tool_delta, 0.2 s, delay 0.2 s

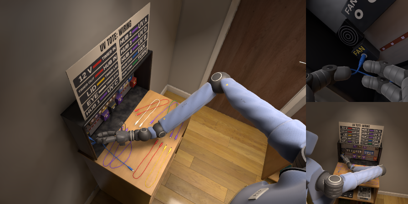R -242 1014 503, -99 6 -11, -2 78 63, 20, tips 0 -22 158, 15 20 160, -15 20 160. Base. Camera 1132, 5 79 61, 100 -7 0

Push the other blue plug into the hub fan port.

R493493448496486552499t500500500i500500500m500501500 B500500500
